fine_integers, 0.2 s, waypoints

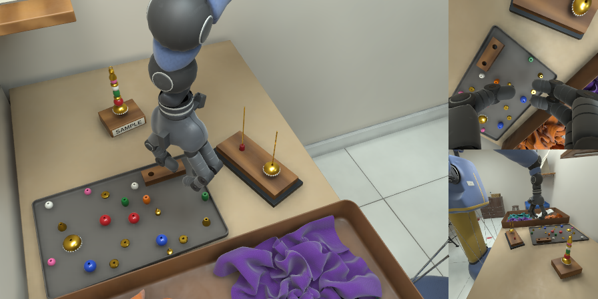R 815 -225 132, 0 1 -100, -77 64 0, 25, tips 0 -24 159, 15 23 160, -15 23 160. Base. Camera 807 324 820, -9 -66 -75, -99 13 1
81478,-22524,13186,-13241,28412,75,2526,0,-2447,15870,1517,2336,16000,-1517,2322,16014,0,0,0

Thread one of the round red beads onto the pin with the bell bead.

82190,-22411,12852,-13241,28414,71,2528,0,-2468,15882,1517,2317,16046,-1517,2303,16039,-2,-3,2
